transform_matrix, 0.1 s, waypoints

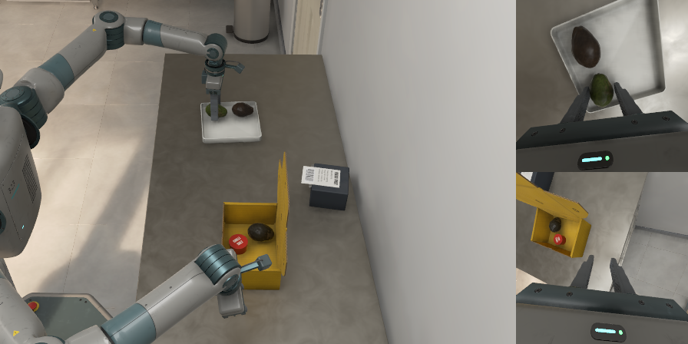R 672 -274 187, 18 37 -91, 17 -93 -34, 40. L 583 608 29, 0 0 -100, -8 -100 0, 59. Base. Camera 658 -1040 1316, 4 72 -69, 100 -1 4
right matrix: 0.970 0.167 0.176 0.672 0.093 -0.926 0.367 -0.274 0.224 -0.340 -0.913 0.187; gripper: 0.040
left matrix: 0.996 -0.085 0.001 0.583 -0.085 -0.996 -0.001 0.608 0.001 0.001 -1.000 0.029; gripper: 0.059
base: 0.000 0.000 0.000

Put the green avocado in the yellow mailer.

right matrix: 0.970 0.168 0.175 0.672 0.095 -0.927 0.363 -0.273 0.224 -0.335 -0.915 0.187
left matrix: 0.996 -0.085 0.002 0.582 -0.085 -0.996 0.000 0.608 0.002 0.000 -1.000 0.029; gripper: 0.053
